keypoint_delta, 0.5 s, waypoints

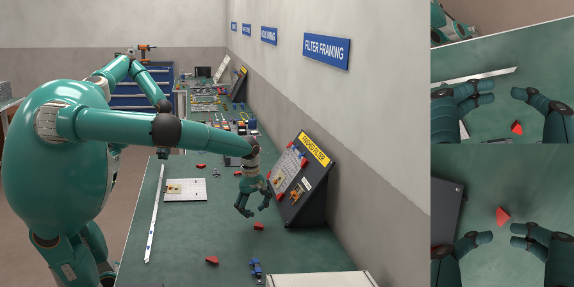R 131 623 1205, 13 99 7, -87 15 -48, 25, tips 0 -23 129, 12 19 130, -12 19 130. L -227 620 1738, -1 100 0, 19 0 98, 23, tips 0 21 129, 12 -19 130, -12 -19 130. Base. Camera 676, 0 30 95, 100 0 0

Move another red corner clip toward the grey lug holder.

R500500500497500498504498502t500501500i500501500m500501500 L494511496490500505512500494t500500501i500499500m500499500 B500500500
